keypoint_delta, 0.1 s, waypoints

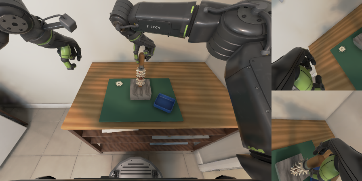R 33 277 453, -1 100 0, 79 0 61, 37, tips 15 20 124, 24 73 126, 6 72 125, -9 40 63, -22 39 57. L -238 240 350, -1 100 0, 0 0 -100, 18, tips 17 -24 106, 17 -70 107, 6 -44 74, -10 -40 66, -22 -40 59. Base. Head 0 49. Camera 1349, 0 75 66, 100 0 0

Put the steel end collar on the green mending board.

R502499499515501493486500508t500500500i500501500m500501500r500500502l500500502 L500500500502499495502499504t499501501i500500500m500500499r500500500l500500500 B500500500 E505496
